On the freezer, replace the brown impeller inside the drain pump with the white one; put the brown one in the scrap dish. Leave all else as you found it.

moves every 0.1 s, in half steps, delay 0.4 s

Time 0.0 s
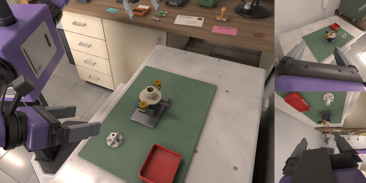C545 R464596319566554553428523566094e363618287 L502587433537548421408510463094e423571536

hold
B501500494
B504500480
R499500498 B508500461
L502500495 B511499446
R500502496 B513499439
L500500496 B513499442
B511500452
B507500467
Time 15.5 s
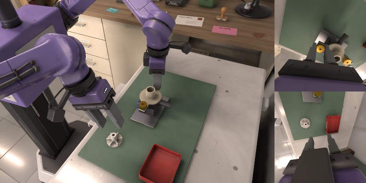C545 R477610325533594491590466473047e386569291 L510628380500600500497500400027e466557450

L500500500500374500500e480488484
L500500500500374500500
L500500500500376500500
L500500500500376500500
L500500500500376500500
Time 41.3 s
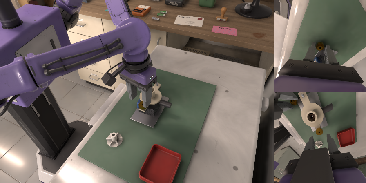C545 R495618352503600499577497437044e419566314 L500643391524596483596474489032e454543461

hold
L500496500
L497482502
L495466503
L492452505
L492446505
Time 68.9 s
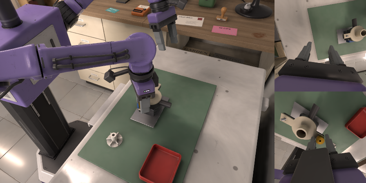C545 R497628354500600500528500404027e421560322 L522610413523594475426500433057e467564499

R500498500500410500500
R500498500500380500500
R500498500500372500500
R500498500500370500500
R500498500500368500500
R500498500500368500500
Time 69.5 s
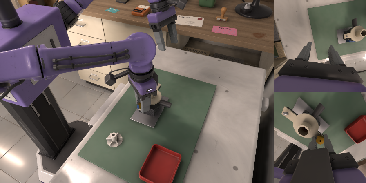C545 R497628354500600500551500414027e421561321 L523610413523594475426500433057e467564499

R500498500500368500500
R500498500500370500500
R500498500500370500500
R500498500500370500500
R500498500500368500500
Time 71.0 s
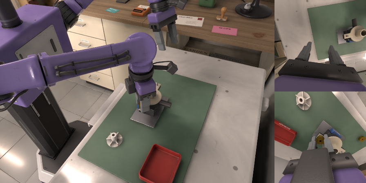C545 R497628354500600500455500589027e422565318 L523610413523594475426500433057e467564499

R500498500502368499500
R500498500500370500500
R500498500499370498500
R500498500500370500500
R500498500500368500500
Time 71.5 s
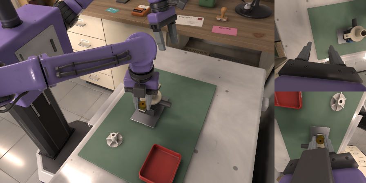C545 R497628354500600500400500507027e422566318 L523610413523594475426500433057e467564499

R500498500500376500500
R500498500500414500500
R500498500500458500500
hold
hold
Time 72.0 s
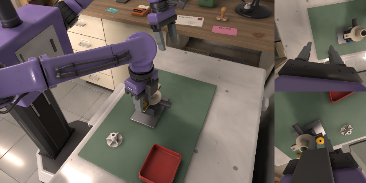C545 R497628354500600500442500418027e422566317 L523610413523594475426500433057e467564499

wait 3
R500496500
hold
hold
R500496500500500500510
R500496500500500500509
hold
hold
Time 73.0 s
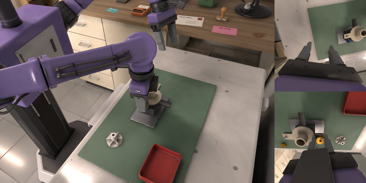C545 R497628354500600500477500403027e422567317 L523610413523594475426500433057e467564499

R500502500500524500500e498494504
R500500500500568500500
R500500500500606500500
R500500500500626500500
R500500500500630500500
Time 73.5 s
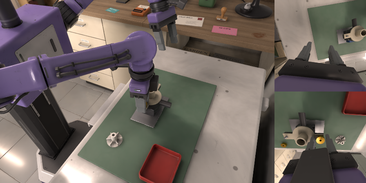C545 R497627354500600500477500403036e422566318 L522610413523594475426500433057e467564499

R500500500500632500500
R500500500500632500500
R500500500500632500500
R500500500500630500500
R499500498499630498500
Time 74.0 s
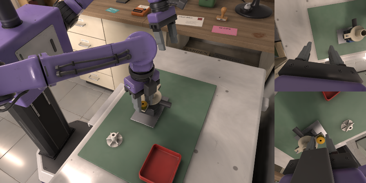C545 R497627354500600500417500445036e422566318 L522610413523594475426500433057e467564499

R499498498499630498500
R500498500500630500500e496492505
R500500500500632500500
R500500500500632500500
R500500500500632500500
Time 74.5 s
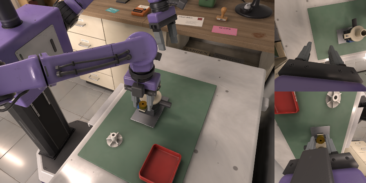C545 R497628354500600500410500543036e422565318 L523610413523594475426500433057e467564499

R500498500500630500500
R500500500500630500500
R500500500500630500500
R500500500500630500500
R500500500500632500500
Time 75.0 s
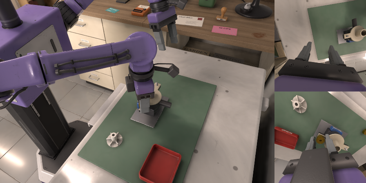C545 R497627354500600500490500600036e421564319 L523610413523594475426500433057e467565499

R498500501500632500500
R498500501500632500500
R500500500500630500500e498490508
R500500500500630500500
R500500500500630500500
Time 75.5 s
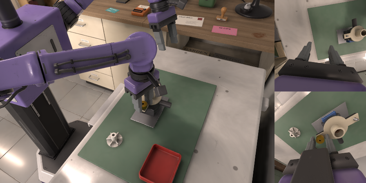C545 R497627354500600500580500560036e421564319 L523610413523594475426500433057e467565499

R500500500501632502500
R499500498501632502500
R500500500500632500500
R500498500500606500500
R500500500500562500500
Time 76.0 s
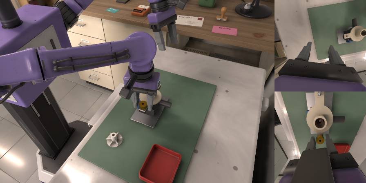C545 R497627354501600500593500462036e421562321 L523610413523594475426500433057e467565499

hold
hold
R500500500500500500464
hold
hold
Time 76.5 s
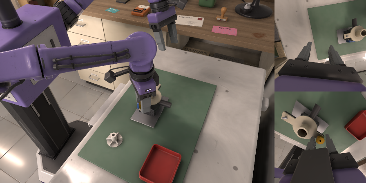C545 R497627354500600500530500405036e421561322 L522610413523594475426500433057e467565499

hold
R500498500500474500500
R500498500500432500500
R500498500500394500500
R500498500500374500500
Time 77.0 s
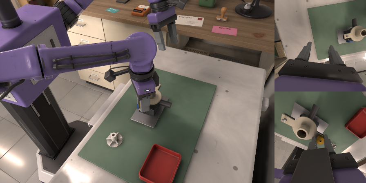C545 R497628354500600500528500404027e421561322 L522610413523594475426500433057e467565499

R500498500500370500500
R502498499500370500500
R502498499500370500500
R502498499500368500500
R500498500500368500500
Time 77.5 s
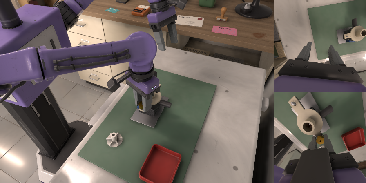C545 R497628355500600500574500433027e421562321 L522610413523594475426500433057e467565499

R500498500500368500500
R500498500500370500500
R500498500500370500500
R500498500500370500500
R501498502500368500500
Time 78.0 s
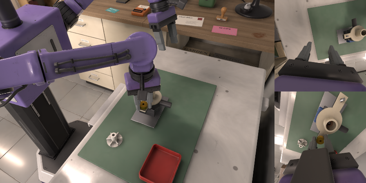C545 R497627354500600500596500529027e421564320 L522610413523594475426500433057e467565499

R501498502500368500500e498498501
R501498502500368500500
R501498502500370500500
R499498503500370500500
R499498503500370500500
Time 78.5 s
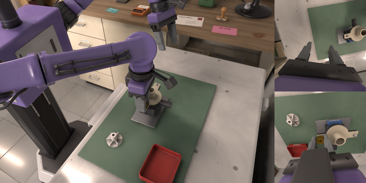C545 R497627354500600500525500597027e422565319 L522610413523594475426500433057e467565499

R499498503500368500500
R499498503500368500500
R499498503500368500500
R499498503500370500500
R499498503500370500500
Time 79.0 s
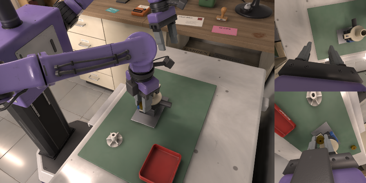C545 R497627354500600500430500572027e421565319 L523610413523594475426500433057e467565499

R498498504500368500500
R498498504500368500500
R498498504500368500500
R498498504501370502500
R498498504501394502500
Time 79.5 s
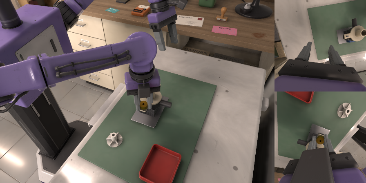C545 R497627354500600500403500477027e422566318 L523610413523594475426500433057e467565499

R498498504500438500500
R498498504500476500500
hold
hold
hold
